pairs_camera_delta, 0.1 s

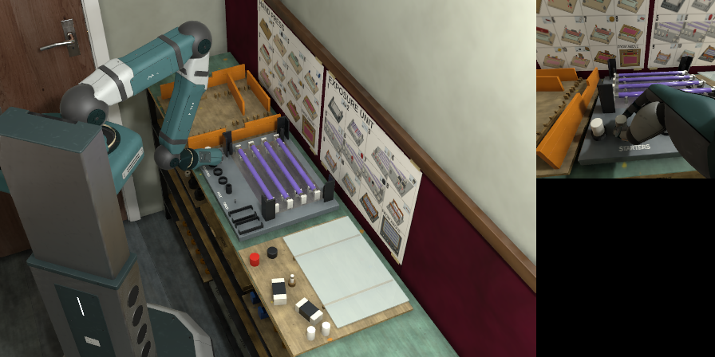R -179 -64 2048, 0 8 100, 100 -3 0, 7, tips 15 32 124, 15 63 126, 7 45 62. Base. Camera 2225, 0 -73 -68

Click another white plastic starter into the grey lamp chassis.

position x=+0 y=+1 z=+1 grip=-7 thumb thumb_x=+1 thumb_y=+11 thumb_z=-3 index index_x=+2 index_y=-11 index_z=-3 middle middle_x=+0 middle_y=+0 middle_z=+0 | base forward=+0 left=+0 turn_left=+0.0
